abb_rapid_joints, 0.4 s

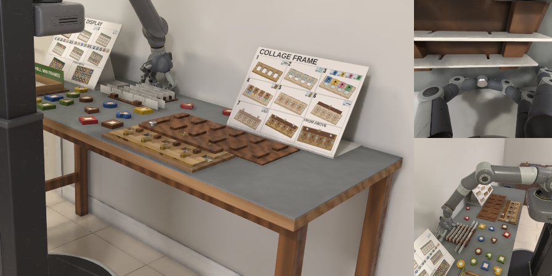R joints -14 77 -14 66 22 26 -96, 792 74 9, 29 2 -96, 21 97 8, 20, tips 0 -24 157, 30 113 166, 0 19 160, -30 114 166. Torso joints 923. Base. Camera -1017 -1186 539, 82 47 -32, 51 -86 6
MoveAbsJ [-13.9,77.2,-13.6,66.1,21.8,26.3,-96.0], vmax, fine, tool0;
g_MoveTo 20.3;
Set_thumb [0.0,-24.3,157.2];
Set_index [30.3,113.4,165.7];
Set_middle [0.0,19.3,159.5];
Set_ring [-30.3,113.8,165.7];
Set_torso [923.3];
Set_base [0.0,0.0,0.0];

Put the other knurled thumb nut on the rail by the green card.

MoveAbsJ [-12.6,67.4,-12.0,77.3,21.0,24.3,-97.9], vmax, fine, tool0;
g_MoveTo 5.3;
Set_thumb [0.0,-21.8,156.4];
Set_index [30.3,109.5,168.9];
Set_middle [0.0,16.2,158.5];
Set_ring [-30.3,110.6,167.9];
